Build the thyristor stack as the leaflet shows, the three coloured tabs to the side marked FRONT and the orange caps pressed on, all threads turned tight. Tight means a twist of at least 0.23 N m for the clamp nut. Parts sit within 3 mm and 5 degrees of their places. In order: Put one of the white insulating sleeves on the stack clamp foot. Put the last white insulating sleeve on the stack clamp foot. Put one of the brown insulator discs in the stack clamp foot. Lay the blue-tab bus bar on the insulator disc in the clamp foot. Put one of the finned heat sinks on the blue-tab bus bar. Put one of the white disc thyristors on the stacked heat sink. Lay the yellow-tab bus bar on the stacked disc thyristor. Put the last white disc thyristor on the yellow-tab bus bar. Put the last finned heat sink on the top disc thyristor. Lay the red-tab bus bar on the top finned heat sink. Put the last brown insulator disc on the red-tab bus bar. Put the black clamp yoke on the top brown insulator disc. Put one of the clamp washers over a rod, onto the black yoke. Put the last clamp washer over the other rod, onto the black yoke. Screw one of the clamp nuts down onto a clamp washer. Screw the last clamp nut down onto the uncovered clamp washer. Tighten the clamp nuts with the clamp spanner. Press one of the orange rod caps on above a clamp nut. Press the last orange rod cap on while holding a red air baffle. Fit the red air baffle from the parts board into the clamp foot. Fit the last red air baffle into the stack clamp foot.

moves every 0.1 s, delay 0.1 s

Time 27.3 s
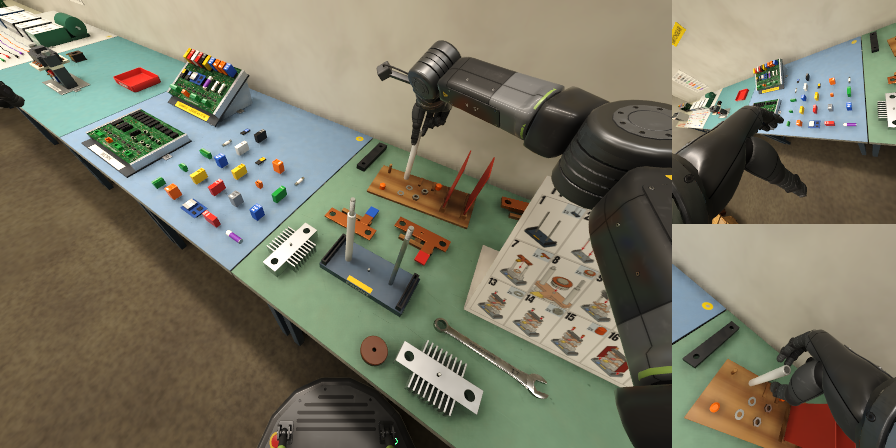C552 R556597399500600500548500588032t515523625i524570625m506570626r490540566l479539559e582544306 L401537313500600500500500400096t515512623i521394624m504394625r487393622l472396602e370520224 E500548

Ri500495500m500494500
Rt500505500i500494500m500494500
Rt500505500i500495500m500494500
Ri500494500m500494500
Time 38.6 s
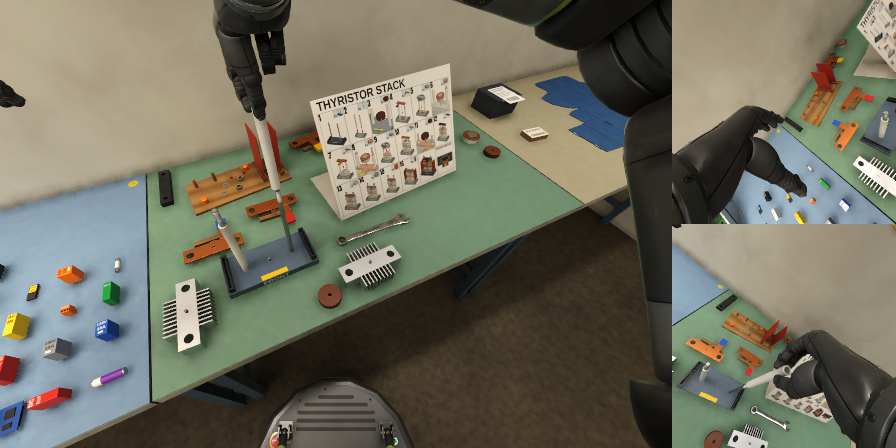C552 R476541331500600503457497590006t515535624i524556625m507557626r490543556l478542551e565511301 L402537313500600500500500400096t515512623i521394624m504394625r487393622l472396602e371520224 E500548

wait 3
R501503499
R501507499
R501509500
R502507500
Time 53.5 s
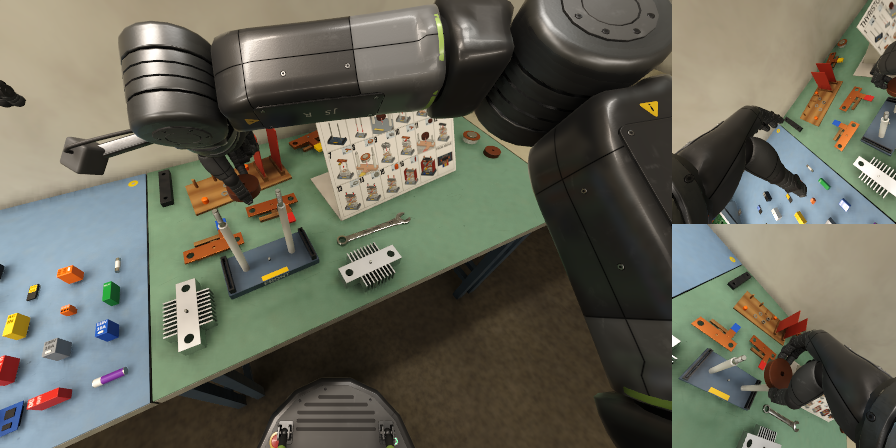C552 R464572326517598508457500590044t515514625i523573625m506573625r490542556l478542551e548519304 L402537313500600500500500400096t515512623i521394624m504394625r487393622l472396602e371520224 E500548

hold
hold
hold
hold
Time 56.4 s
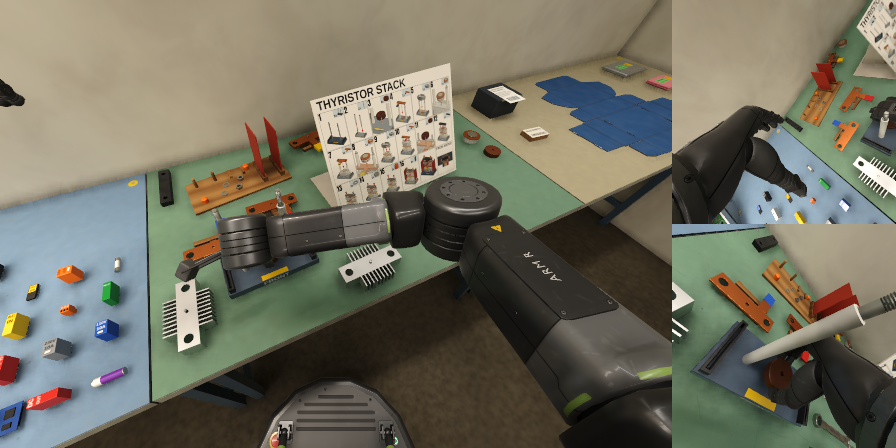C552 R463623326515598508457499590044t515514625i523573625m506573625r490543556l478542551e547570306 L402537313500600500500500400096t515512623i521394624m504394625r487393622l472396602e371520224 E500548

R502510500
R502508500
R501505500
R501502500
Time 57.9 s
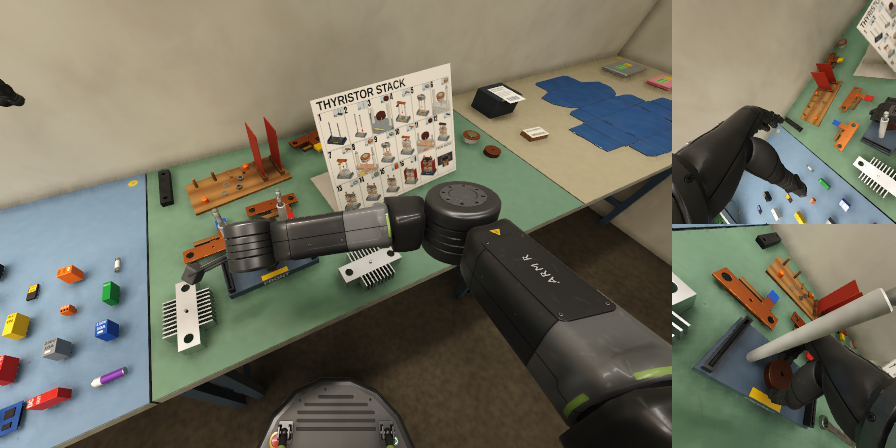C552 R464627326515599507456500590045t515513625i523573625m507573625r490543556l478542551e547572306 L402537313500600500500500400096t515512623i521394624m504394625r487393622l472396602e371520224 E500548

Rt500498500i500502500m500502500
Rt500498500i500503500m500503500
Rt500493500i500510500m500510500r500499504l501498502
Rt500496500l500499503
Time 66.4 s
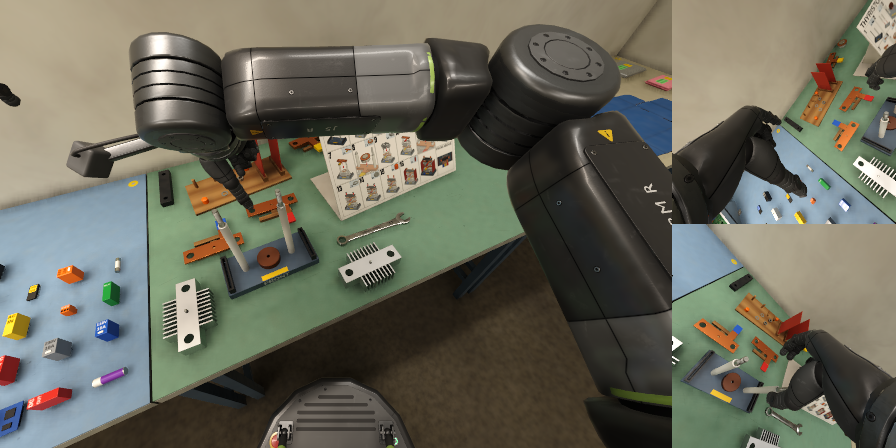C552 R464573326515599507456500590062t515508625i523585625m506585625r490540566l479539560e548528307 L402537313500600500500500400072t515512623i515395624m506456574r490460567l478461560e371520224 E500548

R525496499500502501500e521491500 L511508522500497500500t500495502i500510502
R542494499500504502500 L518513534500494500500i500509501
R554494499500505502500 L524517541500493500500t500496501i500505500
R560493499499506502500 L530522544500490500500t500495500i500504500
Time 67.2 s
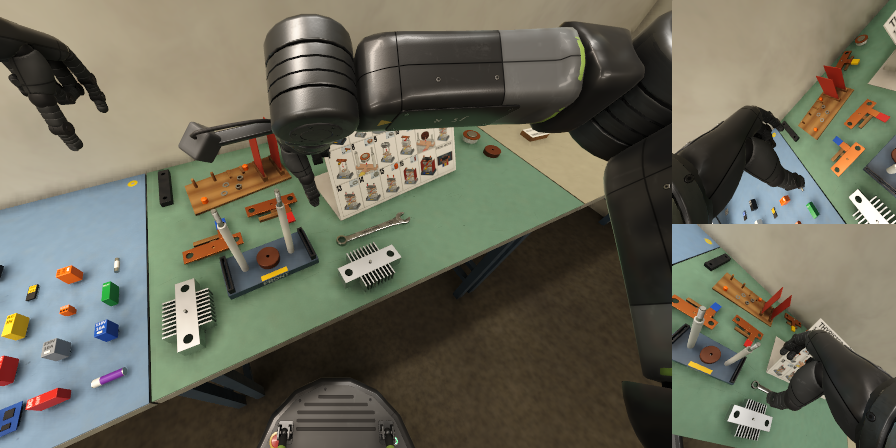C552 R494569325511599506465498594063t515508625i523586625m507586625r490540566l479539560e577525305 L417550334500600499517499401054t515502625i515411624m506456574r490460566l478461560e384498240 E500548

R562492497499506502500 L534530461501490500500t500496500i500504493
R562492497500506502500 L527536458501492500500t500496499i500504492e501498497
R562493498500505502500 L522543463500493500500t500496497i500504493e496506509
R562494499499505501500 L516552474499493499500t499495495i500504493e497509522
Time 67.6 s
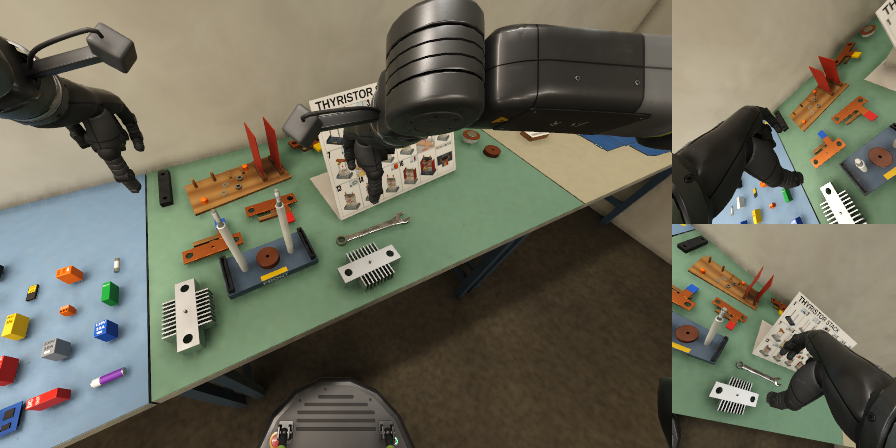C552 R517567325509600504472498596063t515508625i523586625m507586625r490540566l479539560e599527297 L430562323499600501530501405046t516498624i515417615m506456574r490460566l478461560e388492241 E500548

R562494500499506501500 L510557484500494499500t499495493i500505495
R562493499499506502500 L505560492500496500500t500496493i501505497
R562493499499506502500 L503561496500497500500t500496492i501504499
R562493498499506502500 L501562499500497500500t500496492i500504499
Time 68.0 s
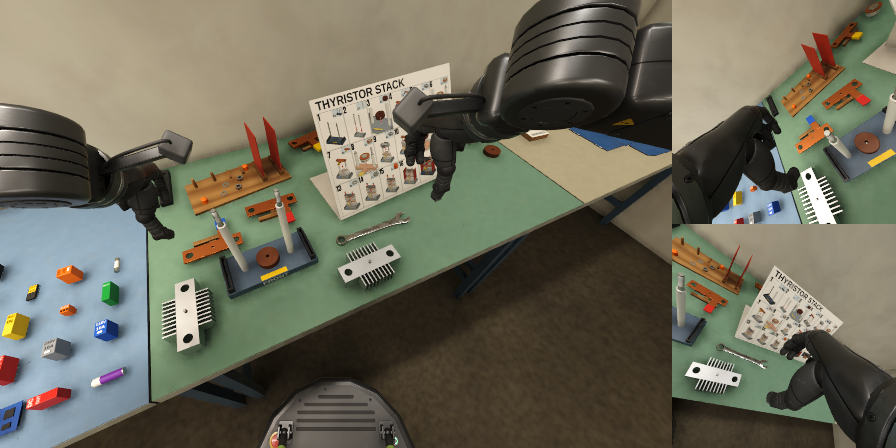C552 R540565324507600503480498598063t515508625i523586625m507586625r490540566l479539560e619532282 L434583316500600500537500407037t515491617i516423608m506456574r490460566l478461560e388495252 E500548

R561493498499506501500 L501561499500496500500t500496493i500505500e495543549
R561493498499506501500 L500560500500497500500t501495494i501505500e495548545
R562492499500506502500 L499557500500497499500t501496496i501505500
R561493498500505502500 L499548500500498500500t501495498i501505500
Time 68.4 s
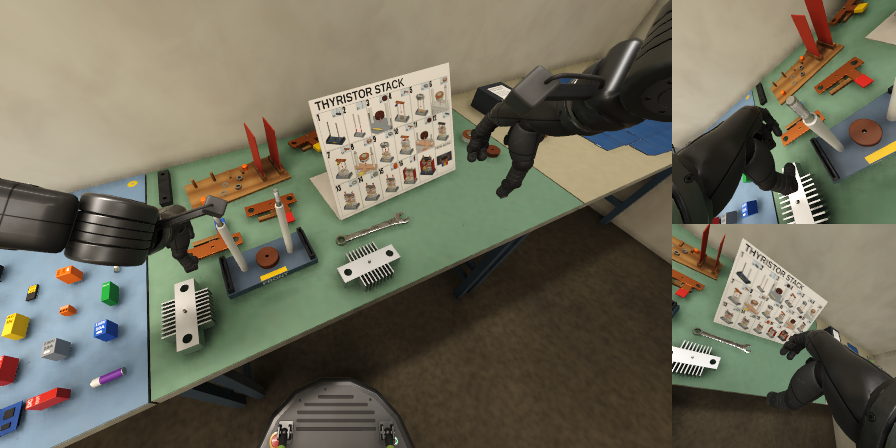C552 R564562323504600502487499599063t515508625i523586625m507586625r490540566l479539560e632537263 L435607315500600500541500409029t515486609i517428608m506456574r490460566l478461560e388509270 E500548

R561493498499505502500 L500536499501498500500t501495499i501505500
R560493498499505502500 L500525499t500495500i500505500
R556493499500506502500 L500516500500499500500t500495500i500505500
R547494498500505501500 L499508500i500505500
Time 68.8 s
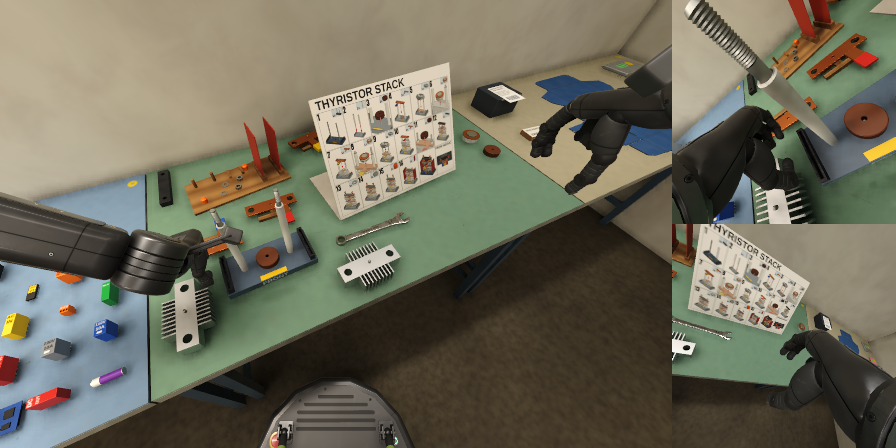C552 R587560323501600500494500600063t515508625i523586625m507586625r490540566l479539560e638542246 L434622316500600500544500410020t516480606i518434608m506456574r490460566l478461560e389521280 E500548

R536496498500504500500 Lt501495500i501505500
R524497499 Lt501495500i500505500
R515497500500502500500 Lt501495500i500505500
R507498500 Lt501495500i501505500
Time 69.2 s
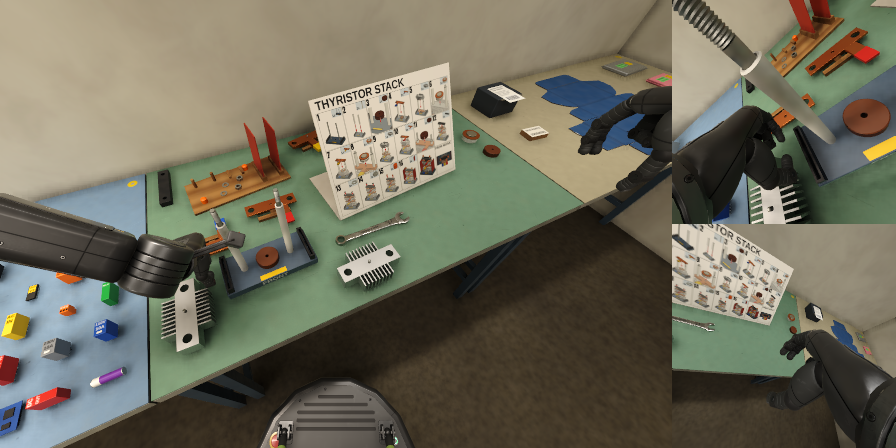C552 R602558322500600501500499600063t515508625i523586625m507586625r490540566l479539560e640544238 L434625316500600500544500410011t517474607i518440608m506456574r490460566l478461560e389522281 E500548

Lt501495500i501505500
Lt500495500i500505500
Lt500495500i500505500
Lt500496500
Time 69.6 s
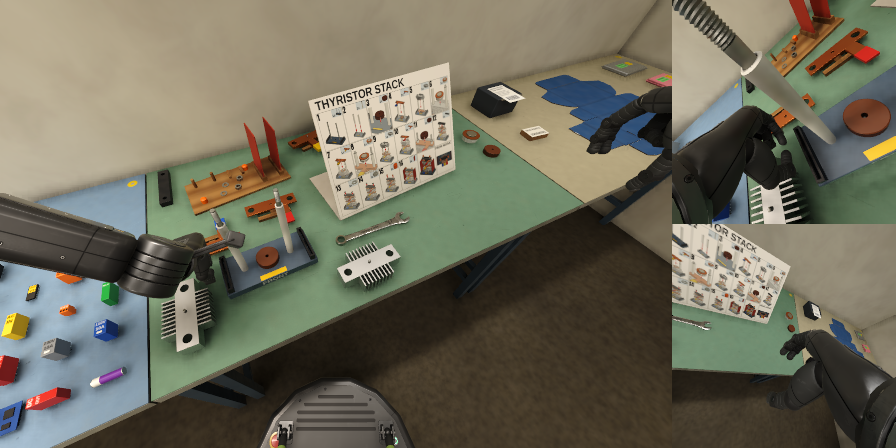C552 R604558322499600500501500600063t515508625i523586625m507586625r490540566l479539560e640544237 L434625316500600500544500410003t518468607i519446608m506456574r490460566l478461560e390522281 E500548

Lt500496499
Lt500496499
Lt500496500
Lt500496500
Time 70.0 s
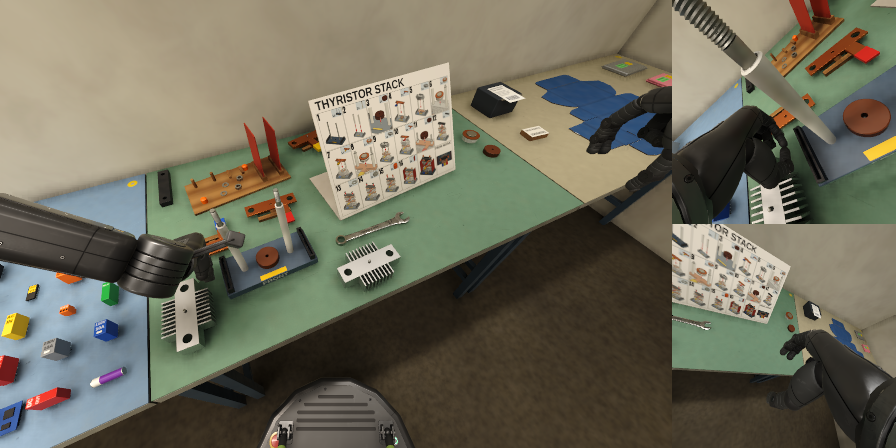C552 R604558322500600500501500600063t515508625i523586625m507586625r490540566l479539560e640544237 L434625316500600500544500410000t518464606i519449608m506456574r490460566l478461560e390522281 E500548

Lt500496500
Lt500495500
Lt500498499i500503498m500500499r500499498l500500499
Li501503498m500500497r500500497l500500497
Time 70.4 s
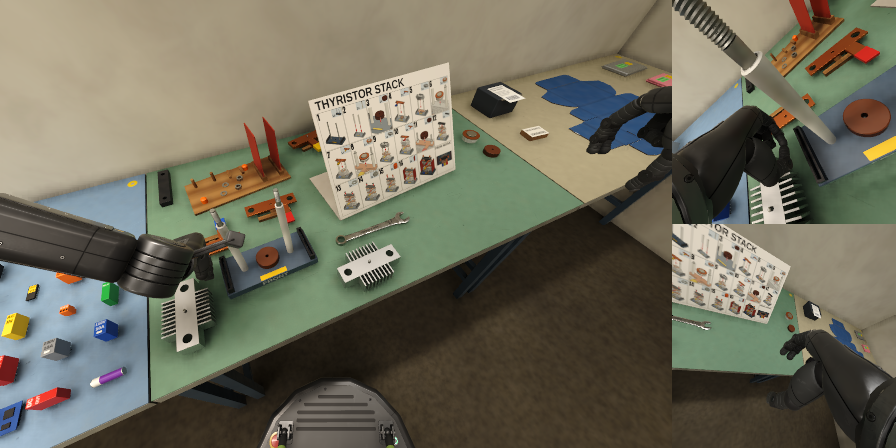C552 R604558322500600500500500600063t515508625i523586625m507586625r490540566l479539560e640544237 L434625316500600500544500410000t517460607i519448609m506456574r490460566l478461560e390522281 E500548

R498498500 Lt501498498r500500497
L499499499m500500497r500500497
Lm500500497l501499498
R498499500 Lt500498499r500499498
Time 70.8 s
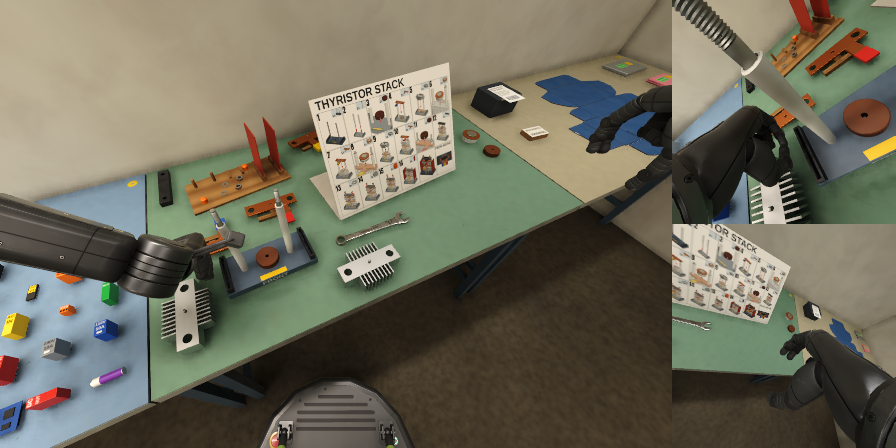C552 R604558323500600500500500600063t515508625i523586625m507586625r490540566l479539560e640544237 L434624315500600500544500410000t518460606i520449608m506456571r490460563l478461557e389522281 E500548

Lm500500498r500499498
Ll500500499
L499504500
L499513500
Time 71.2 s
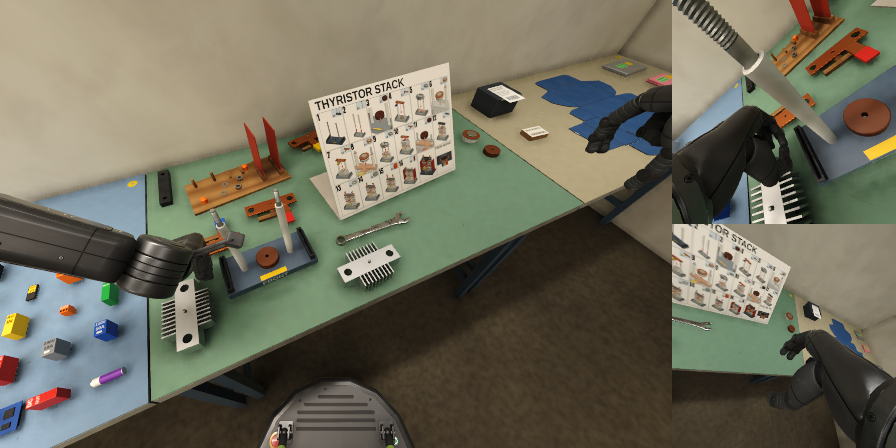C552 R604558323500600501500499600063t515508625i523586625m507586625r490540566l479539560e640544237 L434625315500600500544500410000t518460606i520449608m506456568r490459561l479460555e389522281 E500548

L499521499t500499499
L499524499501499500500
L501521500
L505516502
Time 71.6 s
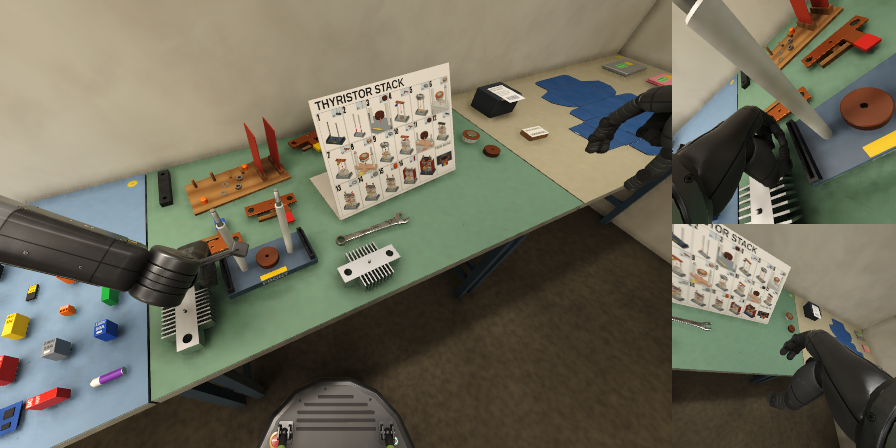C552 R604558323500600500500500600063t515508625i523586625m507586625r490540566l479539560e640544237 L434632315500600500544500410000t517461606i520449608m506456568r490459561l478460555e390527284 E500548

R500499500 L509509504e511506513
L512504505e514500514
L510497504e511494509
L507490503500501499500t501492496i501507496e504490501
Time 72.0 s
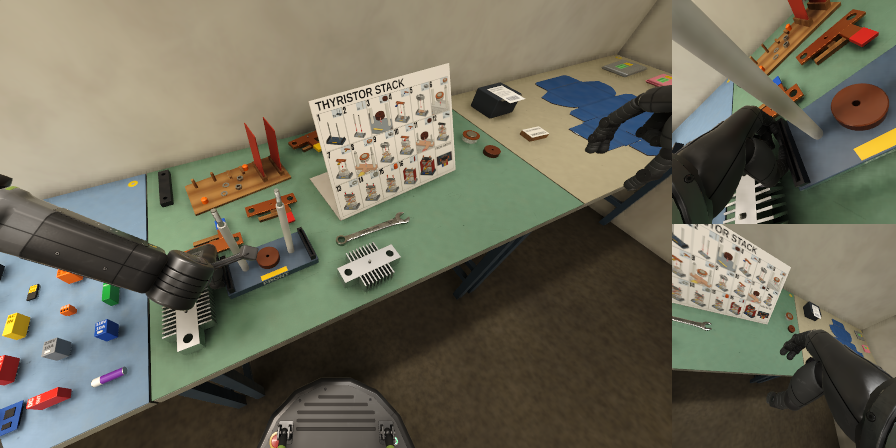C552 R604558323500600501500499600063t515508625i523586625m507586625r490540566l479539560e640544238 L437636317499600501545501411000t517461606i519449608m506456568r490459561l478460555e394531289 E500548

L504482502t503486492i503513491m500500499r500499499l500500499e498484494
L503473502t503483489i504516487m500500497r500499498l500499498e498478490
L503472501t503485490i504515488r500499497
L501478500t503485490m500500497l501499498
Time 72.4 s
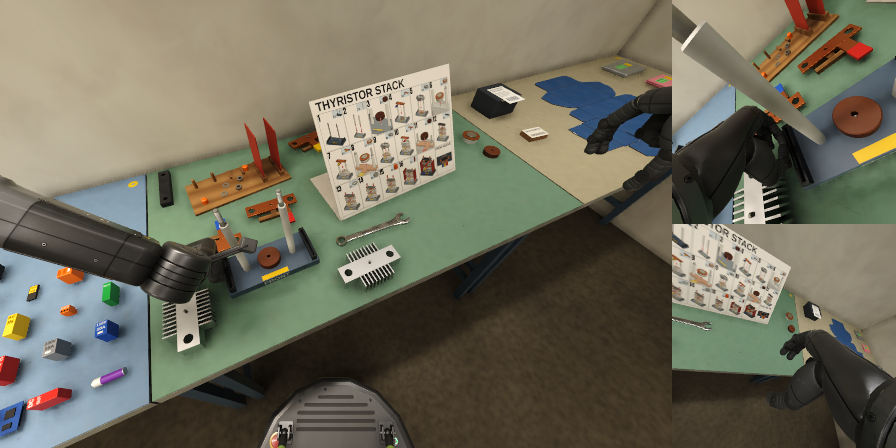C552 R604558323500600500501500600063t515508625i523586625m507586625r490540566l479539560e640544237 L438629317500600501545500411000t517459605i519450608m507456567r490458559l478459554e394526288 E500548

L499486499m500499497r500499498l500499498
Lr499499498
hold
hold
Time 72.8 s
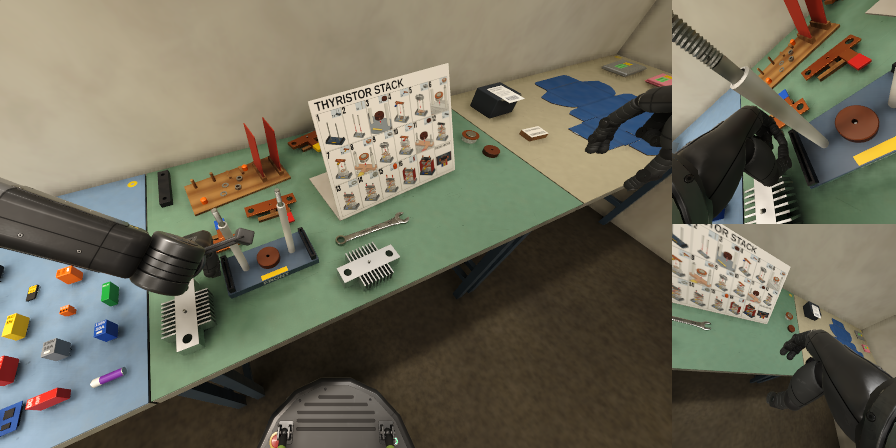C552 R604558323500600501501499600063t515508625i523586625m507586625r490540566l479539560e640544237 L438624317500600501545500410000t517459605i519450608m507455563r490457557l478458551e394521285 E500548

Lt503487491i503513490m500499498r500499498l500500499
Lt502492495i502508494m500499497l500499498
Lt501497498i501504497r500499498
Lt501501499i501500499
Lm500501503r500501502l501501502
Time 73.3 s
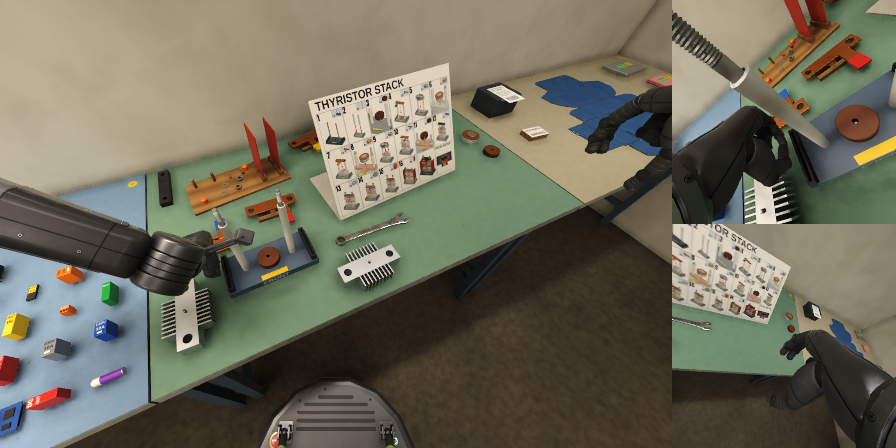C552 R604558323500600500500500600063t515508625i523586625m507586625r490540566l479539560e640544237 L438624317500600500545500410000t517459605i519449608m507454560r490456554l478457550e393521285 E500548

Lt500501499m500501505r500502503l501502503
Lm500501506r500502504l501502504
L499498500m500501504r500501503
L499489500t501497499i500503498m500501503r500501503l501501502
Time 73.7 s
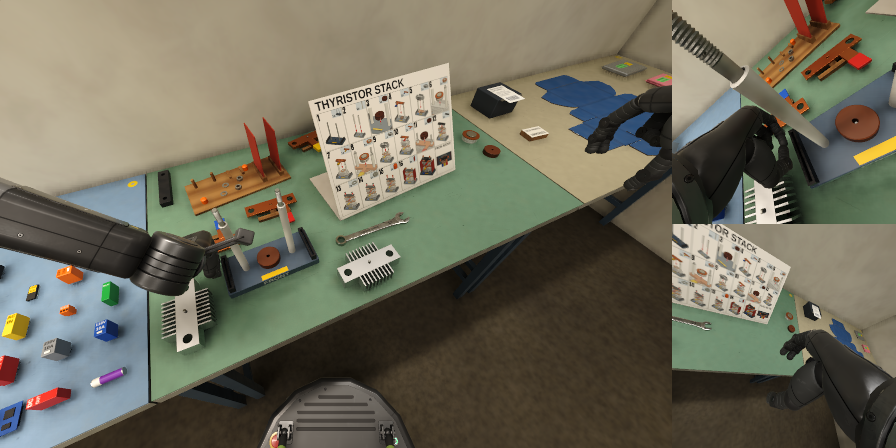C552 R604558323500600500500500600063t515508625i523586625m507586625r490540566l479539560e640544237 L438624317500600500545500410000t517461605i520449607m507455566r490458558l478459553e394521285 E500548

L499478500t502490495i502509494
L500463500t503485491i503514490m500500499r500500499l501500500
L500452499t502490494i503509493m500500497r500499497l500499498e488474470
L500445499t501495498i502505497e483476463
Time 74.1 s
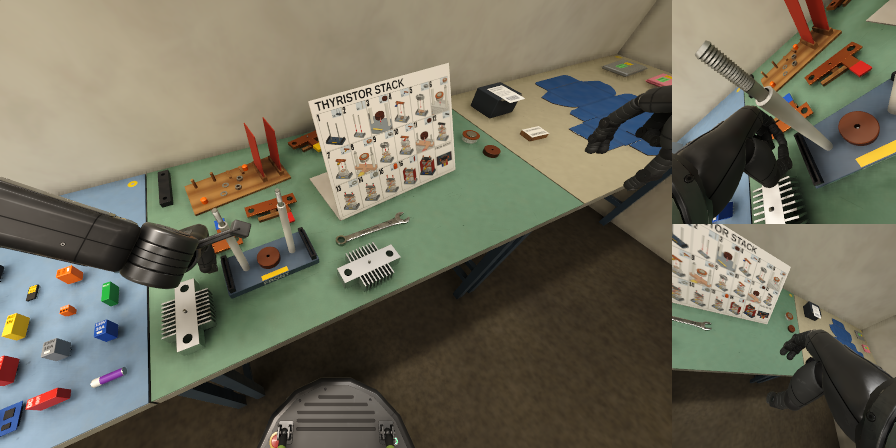C552 R604558323500600500500500600063t515508625i523586625m507586625r490540566l479539560e640544237 L438615317500600501544501410000t517460604i519450606m507456567r490459559l479460554e391513278 E500548

L499443499t501500500i501500500m500500497r500499497l500499498e485477462
L498444500t500501500i500499500m500499498l500499498
L499447500t500502500m500499500r500499500l501500500
L499458500t500501500m500500502r500500502l501501502
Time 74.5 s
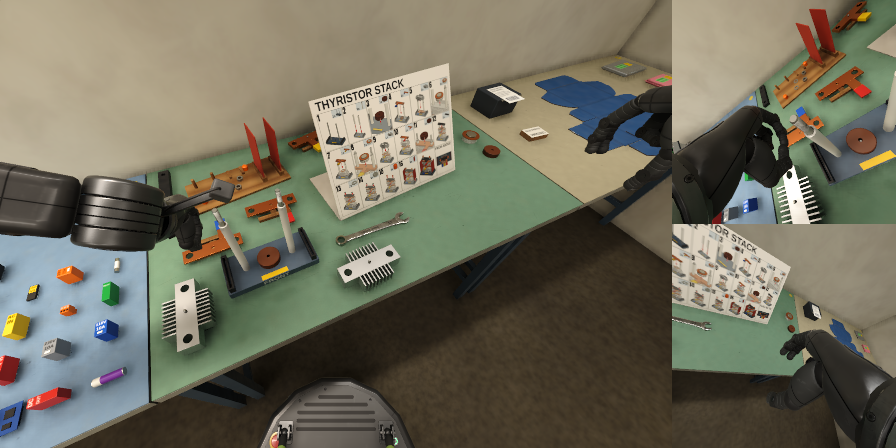C552 R604558323500600501500499600063t515508625i523586625m507586625r490540566l479539560e640544237 L438596317500600501544501410000t518460605i521449607m507456564r490458556l478458551e387507267 E500548

L500467500t500497499i500503499m500501504r500501503l501501503
L499478500t501491495i502508495
L499485500t502485491i503513490m500500501r499500500l500500501
L499493500t502490494i503509493m500500497r500499497l500500498
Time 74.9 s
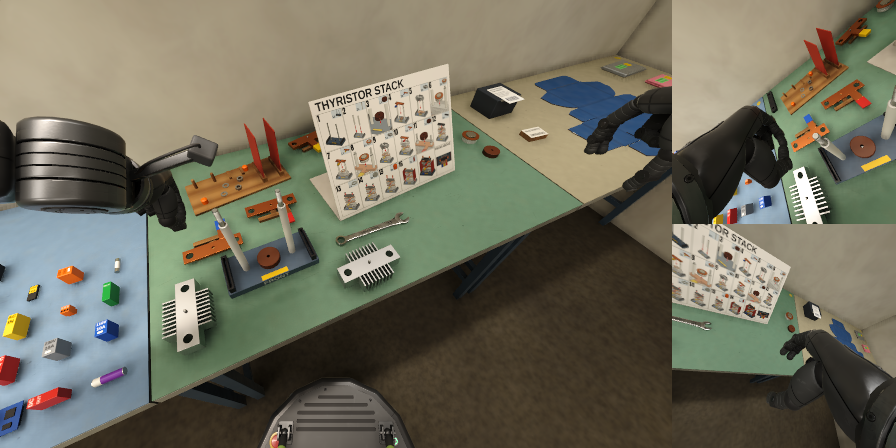C552 R604558323500600500500500600063t515508625i523586625m507586625r490540566l479539560e640544238 L438583317500600501544501410000t517460604i519449607m507456567r490458559l479459554e386502259 E500548

Lt501495497i502504497
R499499500 Lt501501500i501500500m500500497l500499498
Lt500502501i500498501m500499498r500499498l500499499
Lm500499501r500500501l500500501
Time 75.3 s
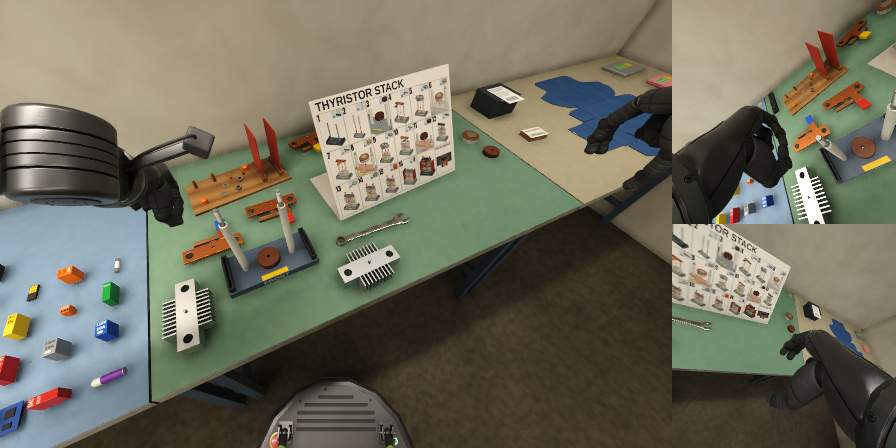C552 R604558323500600501500499600063t515508625i523586625m507586625r490540566l479539560e640544237 L438581317500600500545500410000t518460604i521449606m507456564r490457556l478459552e386501258 E500548

Lm500500503r500501502 B503499503
Lt501494497i501506496m500500504r500501504l501501503 B512494511
Lt502487493i503512492m500500502r500501502l501500501 B526487523
Lt502485491i503514490m500500499r499500500 B540481535
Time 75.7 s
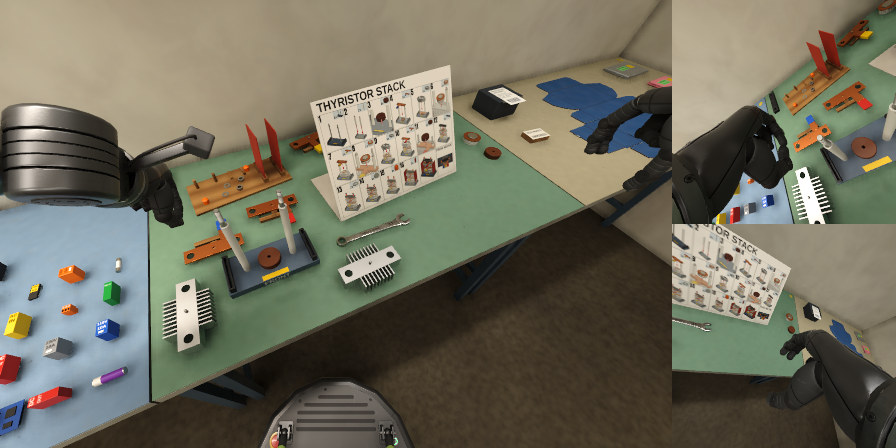C552 R604558323500600501501499600063t515508625i523586625m507586625r490540566l479539560e640545239 L438581317500600501544501410000t517461604i520448607m507456566r490458558l478459553e387501259 E500548

Lt502490495i502509495m500500497r499499497l500499498 B549477543
Lt501495498i501505498 B555475548
Lt501501500i501500500m500500497l500499498 B557474549
Lt501502500i501499500m500499498r500499498 B553476546
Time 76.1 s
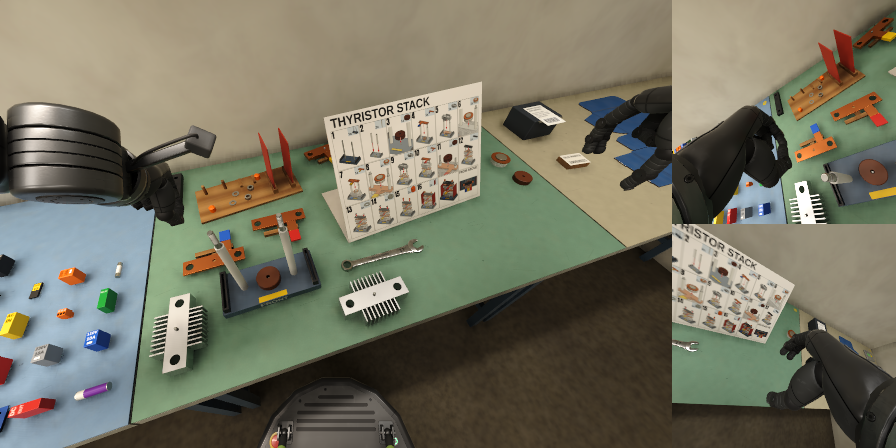C552 R604559324499600500500500600063t515508625i523586625m507586625r490540566l479539560e639544238 L438581318500600500544500410000t517459604i519450607m507456564r490458557l478458552e386501258 E500548

Li500498500m500500501r500500501l500500501 B546479541
Lt500501500i500499500m500500503r500501502l501501502 B535484532
Lt501494497i501505497m500501504r500501503l501502503 B522490520
Lt502488493i503512492l501501501
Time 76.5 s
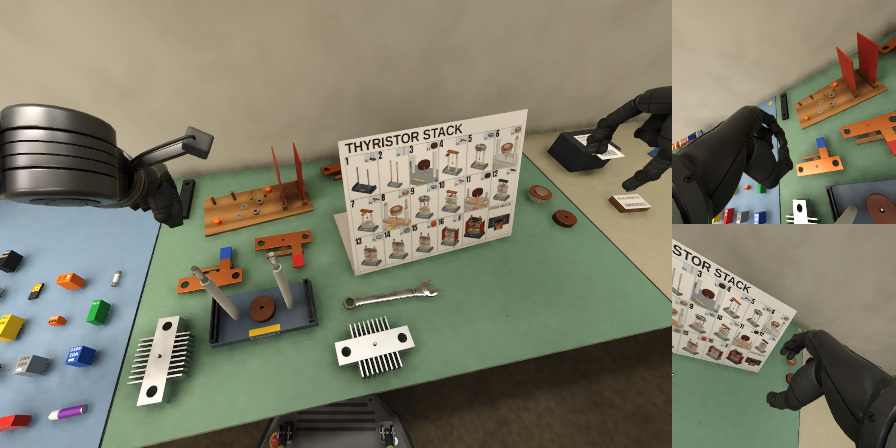C552 R603559322499600500500500600063t515508625i523586625m507586625r490540566l479539560e639544237 L437581316500600500545500410000t518461604i520448607m507456565r490458558l478459553e385501255 E500548

Lt502485491i502514490m500500499r500499499l500500499
Lt501491495i501508495m500500497r500499497l500499498
Lt501496498i502504498
L501500504t501501501i501499501m500500497r500499498l500499498
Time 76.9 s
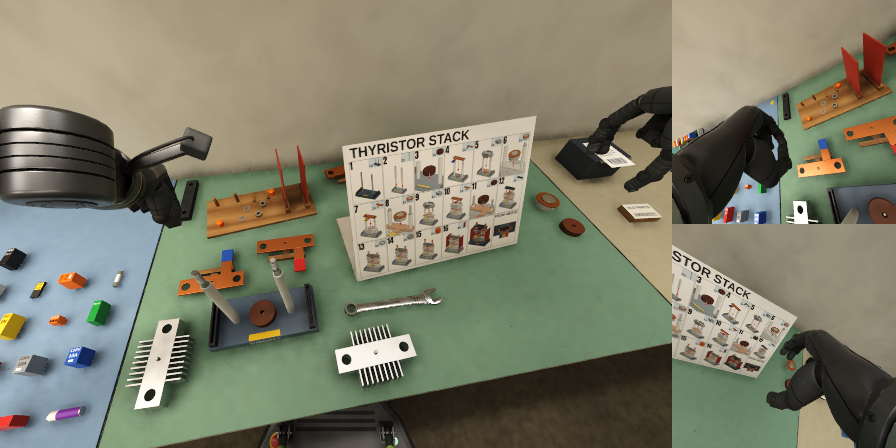C552 R603558322500600501500499600063t515508625i523586625m507586625r490540566l479539560e640544238 L438581317500600501545501410000t517460604i520450606m507456565r490458558l478459552e386501257 E500548

Lt500502501m500499499
Li499498501m500499502r500500501l501500501
Li499500500m500500504r500501503l501501503
Lt501494497i501506496m500501504r500502504
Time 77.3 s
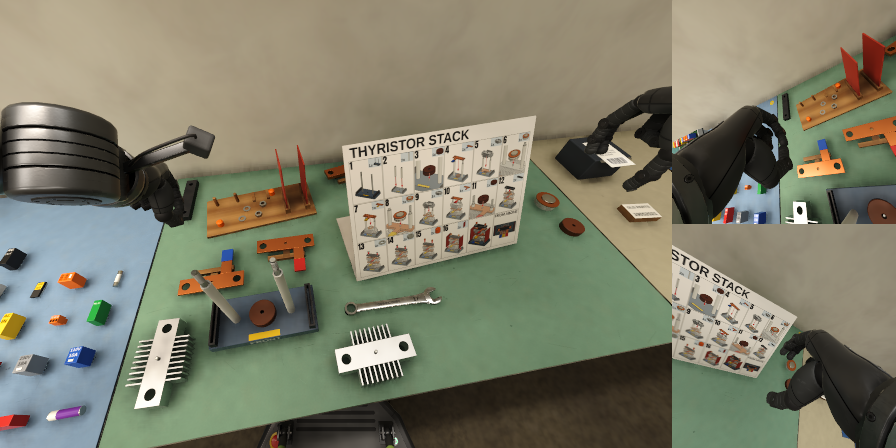C552 R604559323500600500501500600063t515508625i523586625m507586625r490540566l479539560e640544237 L438581317500600500544500410000t517461605i520448607m507455564r490457556l478458551e386501257 E500548

Lt502487492i502512491m500501502r500501502
Lt502485491i502513490m500500499r500500499l500500499
Lt502491495i500508495m500500497
L499501500501504500500t502495497i501504497m500500498
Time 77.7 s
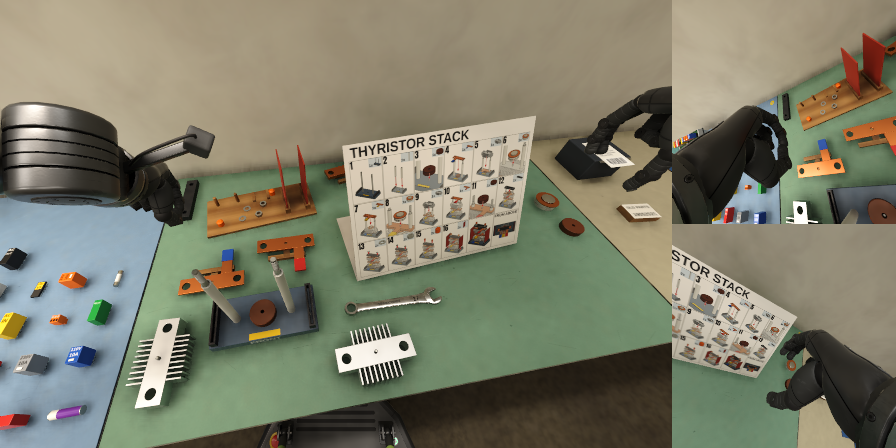C552 R604558323500600501500499600063t515508625i523586625m507586625r490540566l479539560e640544237 L438581317500600500544500410000t516459604i520450606m507456566r490458559l478459553e386501258 E500548

L499503499502511500500t500507502i499489501m500501503r500501503l501501502
L499505498503518501500t499523503i497474502m500500505r500502507l500501503
L499506498503521501500t498527503i497475502m499500506l501502507
L499506498503522501500t499520501i497480501m499500506
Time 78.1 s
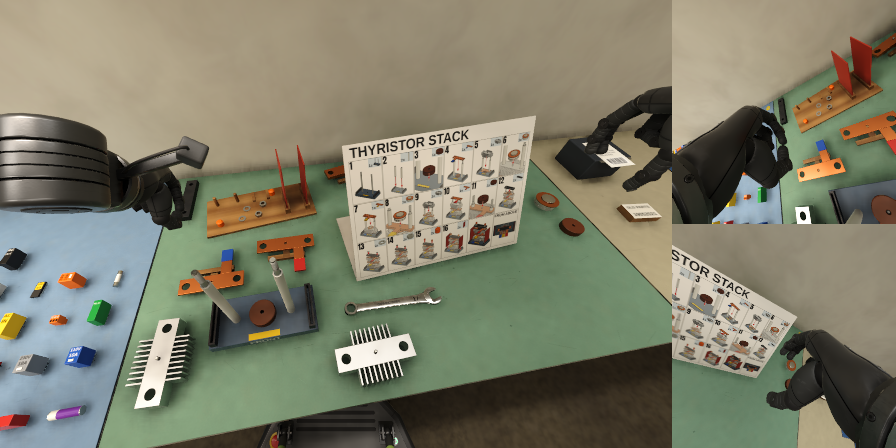C552 R604558323500600500500500600063t515508625i523586625m507586625r490540566l479539560e640544237 L438582317500600503533502406003t516466605i520440607m507457567r490459561l479460554e382504255 E500548

L499506498503522501500m500500505r500500502
L499506498504522501500i499497500l500500501
L499506498504522501500m500500502r500500501
L499506498503522501500t500500499
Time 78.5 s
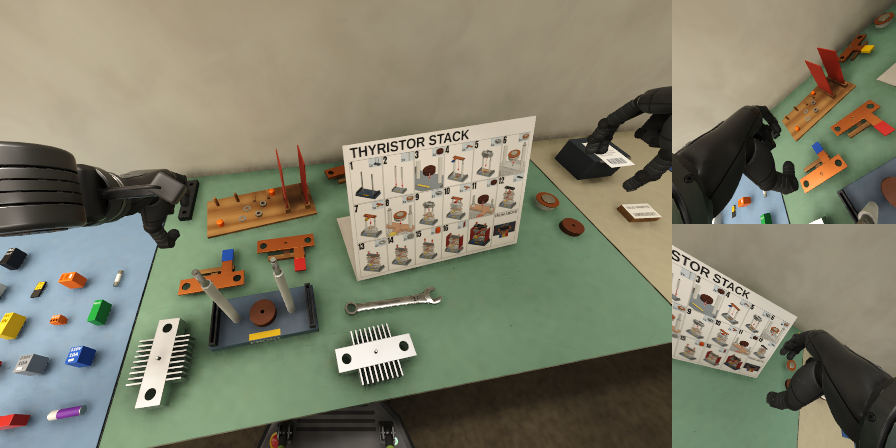C552 R604558323500600501500499600063t515508625i523586625m507586625r490540566l479539560e640544237 L438584316499600507505507400031t516485607i517421608m506457573r490460565l479461559e375514248 E500548

L499506499503522501500
L499506499504521500500i499501500
L499507499504521500500
L499507498503522501500t501500500e489540483
